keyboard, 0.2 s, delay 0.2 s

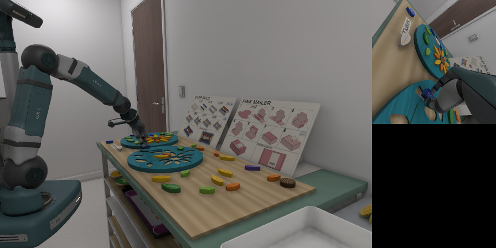R -209 295 1137, 32 95 -6, 15 1 99, 5, tips 16 32 124, 16 60 125, 7 44 67. Base. Camera 362, 0 17 98, 100 3 0

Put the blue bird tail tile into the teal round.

> x5
